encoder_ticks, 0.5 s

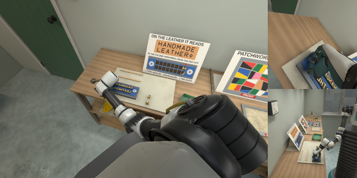R joints 21 -4 70 -26 -60 38, 557 -248 42, 0 0 -100, 86 -52 0, 12, tips 18 28 106, 18 65 107, 6 45 63, -10 43 56, -22 42 51. Torso joints 447. Base. Head -38 55. Camera 49 -48 739, 45 -36 -82, -62 -78 0
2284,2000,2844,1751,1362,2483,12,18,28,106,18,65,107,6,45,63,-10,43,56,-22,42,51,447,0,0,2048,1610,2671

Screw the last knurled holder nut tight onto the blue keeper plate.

2311,1980,2773,1647,1326,2679,0,18,35,103,19,58,104,6,45,63,-11,43,56,-22,42,51,447,0,0,2048,1610,2671
